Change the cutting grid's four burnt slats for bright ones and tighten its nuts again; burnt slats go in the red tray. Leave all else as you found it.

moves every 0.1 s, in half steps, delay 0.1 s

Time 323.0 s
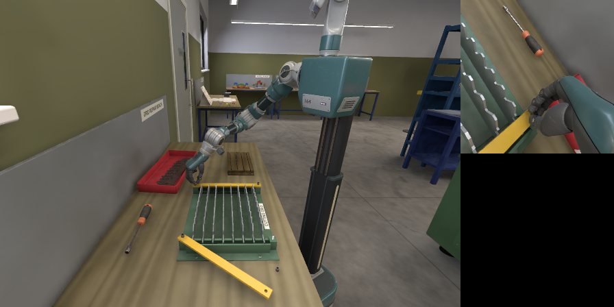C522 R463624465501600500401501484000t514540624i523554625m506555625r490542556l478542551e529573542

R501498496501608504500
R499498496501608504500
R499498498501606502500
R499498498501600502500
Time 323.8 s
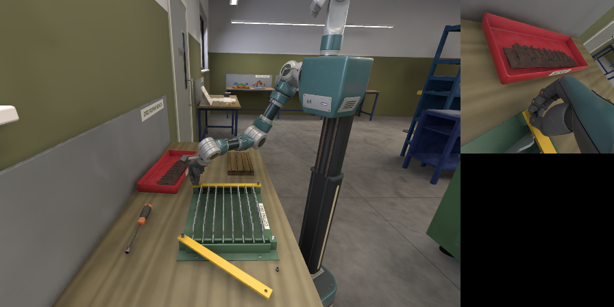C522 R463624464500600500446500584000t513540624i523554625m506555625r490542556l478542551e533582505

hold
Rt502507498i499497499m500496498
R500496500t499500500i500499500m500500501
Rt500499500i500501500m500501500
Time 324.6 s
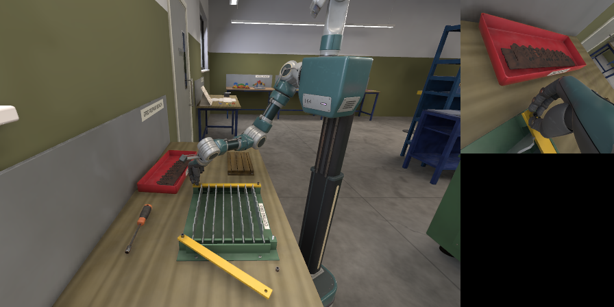C522 R462624465500600500440500580008t513535625i523558625m506559625r490542556l478542551e533582506

R504498499500434500500t502491500m500507500r500499504e499500573
R504498501502414499500t501494500r500498507l501498506
R504500501501402498500t501498500
R504500499499398498500r500500504l500500503e487470612
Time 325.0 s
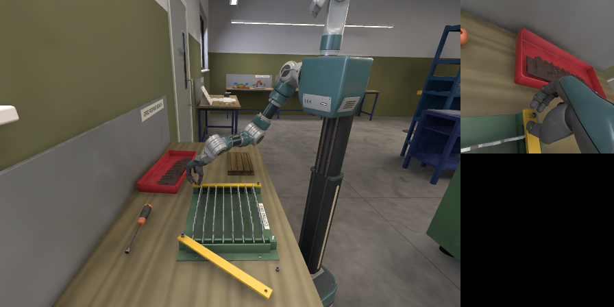C522 R463624465500600501406500535021t515528624i523564625m506565625r490540563l478539557e533581524

R504500499499398498500r500500502l500500502
R504498499499398498500r500500502
R504498499498398499500
R502498499498400499500r500500501l501500501
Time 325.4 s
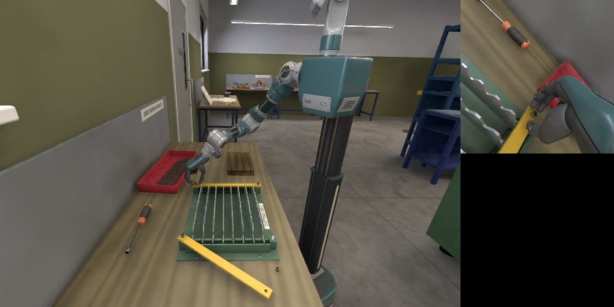C522 R463624464500600501408501461021t515528624i523564625m506565625r490540565l478539559e527570545

R502498499498404499500
R502496499498414501500
R500496500500422500500
R500498500499424498500
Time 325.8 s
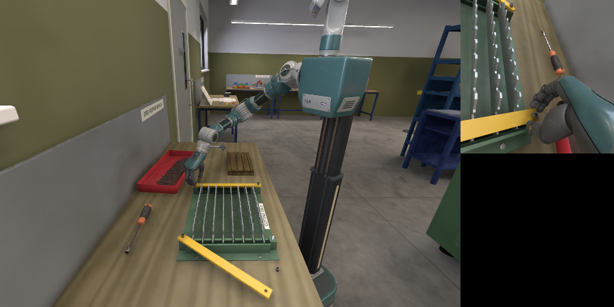C522 R464624464500600501458501409021t515528624i523564625m506565625r490540566l479539559e518557552

R500498500499424498500
R502496499499422498500
R503496497499416498500
R503498497499408498500
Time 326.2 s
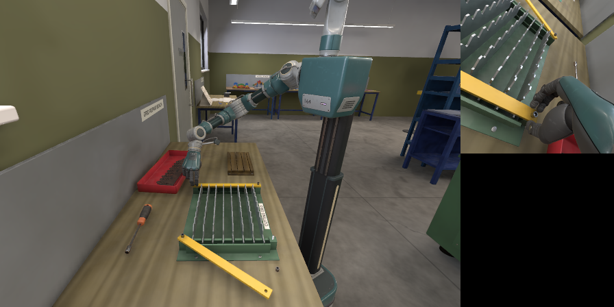C522 R463624464500600501509501400021t515528624i523564625m506565625r490540566l479539559e511554545

R501498498500402500500
R501498498500398500500
R502498499502398499500
R504498499502398499500
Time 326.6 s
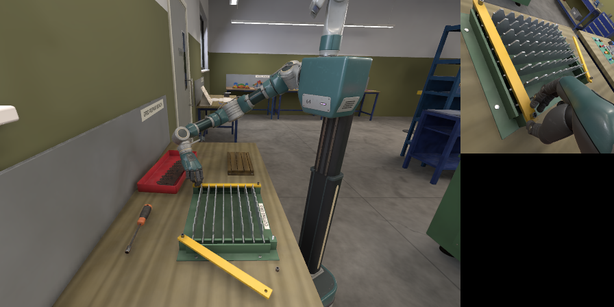C522 R463624464500600500574500433021t515528624i523564625m506565625r490540566l479539559e503553526

R502498501502400499500
R504498501502408499500
R502496501504420501500
R502498501504446501500
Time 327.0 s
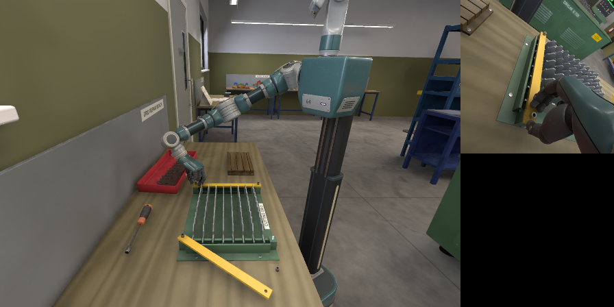C522 R463624464500600499600499494021t515528624i523564625m506565625r490540566l479539559e499549507

R502498501502476501500
hold
hold
R504500499501494502500t500501500m500499500
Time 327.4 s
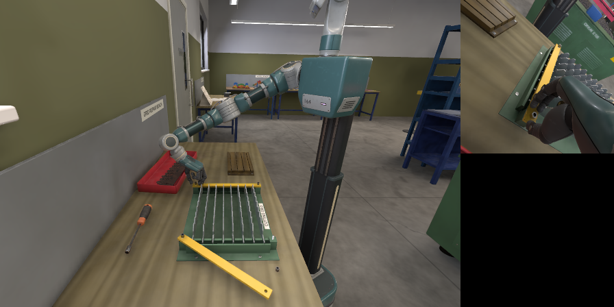C522 R463624464500600500600500505021t515528624i523564625m506565625r490540566l479539559e499548504

R504498499500486500500t500505500i500496500m500495500
R504498499500482500500
R504498499500484500500t500504500i500496500m500495500
R504498501500490500500t500504500i500496500m500495500
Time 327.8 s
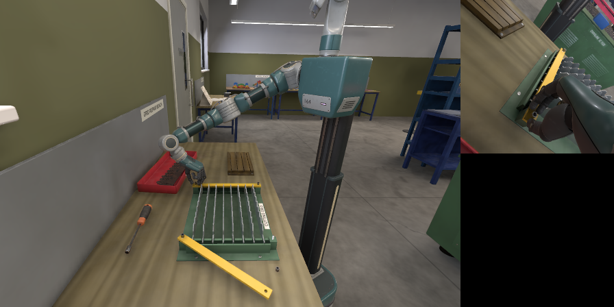C522 R463625464500600500599500516012t515533624i523561625m506560625r490540566l479539559e499548502

Rt500504500i500496500m500495500
R504500501501502502500t500504500i500496500m500495500
R504500501501510502500t500504500i500496500m500495500
R504498501500538500500t500499500i500496500m500500499e497498518
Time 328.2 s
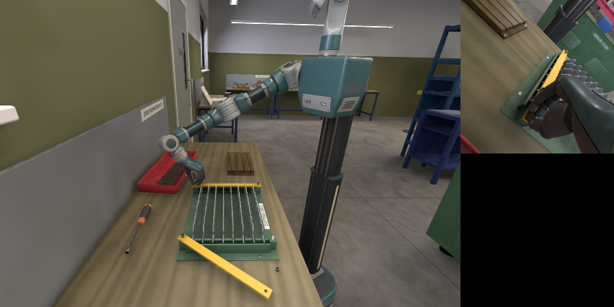C522 R463625464500600500599500514004t515536625i524556625m506554626r490540566l479539559e499548503

R504498501500568500500i500495500
R504500501498590501500t500505499i500499500m500497499
R504500501498600501500t501511497i499498499m500494499r500500498l500500499
R504500499498604501500t502516495i498496497m499491497r500500497l500500497
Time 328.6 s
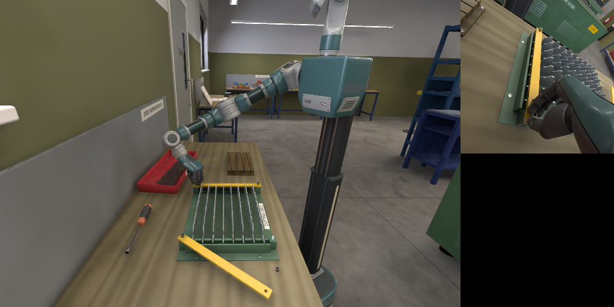C522 R463624464500600500589500455003t515536625i524554626m506555626r490540565l479539559e501551518

R504500499498606501500t502516495i498494497m499491496l501500497e534520609
R504498499499608502500r500500497
R504498499499606502500t500514495i499494498r500500497l501501498
R504498499497598503500l500500498
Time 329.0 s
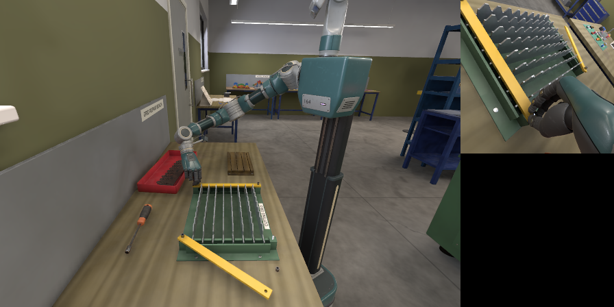C522 R463624464500600501521501402000t516539624i524554625m506552625r490540561l479540555e509555540

R504498499497590503500r500500497l500500498
R503498497499582502500t499513495l500500498
R505498494498576501500r500501497l500501498e526506532
R505498494498574501500e534526517
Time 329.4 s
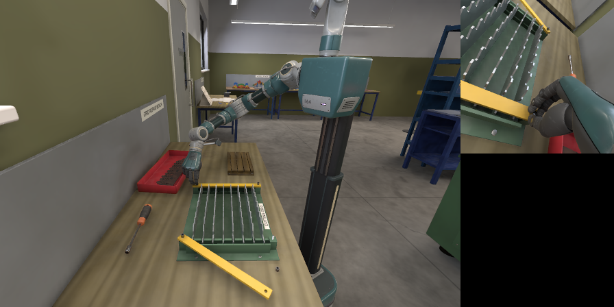C522 R463624464500600501469501405000t516538624i524553625m506552625r490540559l478540553e515555551

R505498496498576501500
R505498496501582502500r500501499l500501498
R505498494501592502500
R503498495501602502500
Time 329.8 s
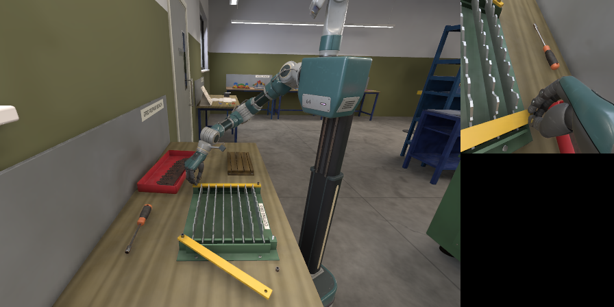C522 R463624464500600500414500449000t515538624i524553625m506552625r490542557l478542551e524565550

R503498495501606502500t499513495m500493496r500501499
R501498498501606502500
R501498498501606502500
R501498498501606502500
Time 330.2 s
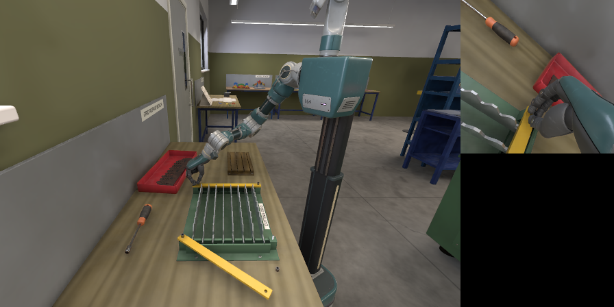C522 R463624465500600499401500515000t515538624i524553625m506552625r490542556l478542551e532579531

R501498498501606502500
R501498498501598502500
R501498498502586499500e490496403
R504498499502562499500i499496499m500492496r499501500e479488437
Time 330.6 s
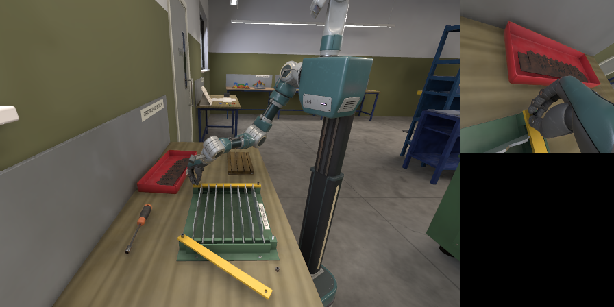C522 R463624465499600499436500576000t514538624i524553625m506553625r490542556l478542551e533583509

R504498499502530499500
hold
hold
Rt501510497i499497499m499493497
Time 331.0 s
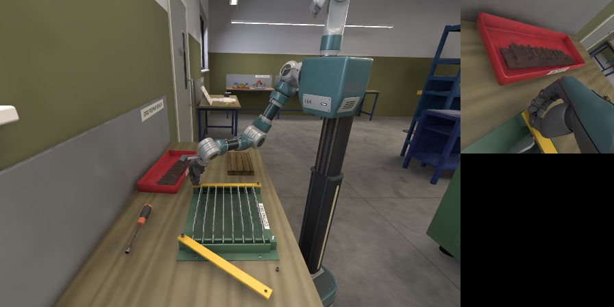C522 R463624465499600500446500584000t514538624i524553625m507553625r489543556l478542551e532582505

R501498498t500503499i500499499m500498499
R501498498500498500500t500499500i500501500m500501500
Rt500499500
R502496499500496500500t500499500i500502500m500502500
